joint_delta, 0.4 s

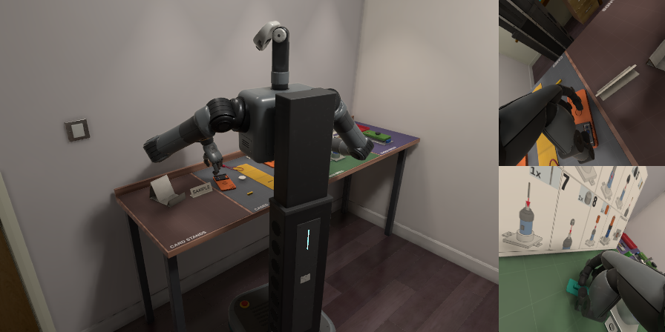R joints -15 40 -2 102 8 -59 56, 457 -509 5, 0 -1 -100, 75 -66 1, 0, tips 17 36 107, 25 53 109, 6 44 72, -13 40 63. L joints 34 52 -47 98 -99 88 55, 437 138 80, 35 -7 -93, 90 29 32, 26, tips 17 -17 107, 27 -75 109, 6 -44 75, -13 -40 67. Torso joints 711. Base. Camera -1010 665 793, 81 -41 -41, -46 -89 -1

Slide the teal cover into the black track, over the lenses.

R491508514538511477494500t501504498i500496498m500500496r500500496 L500500500501500500500532t500524516i502476516m500500500r500500499 B500500500
